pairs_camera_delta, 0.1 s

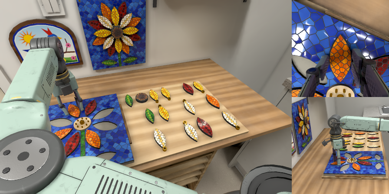R -293 44 622, -1 76 65, 77 -41 49, 42. Base. Camera 485, 1 -76 -65

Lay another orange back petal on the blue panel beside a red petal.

position x=+0 y=-3 z=-3 grip=+13 | base forward=+0 left=+0 turn_left=+0.0
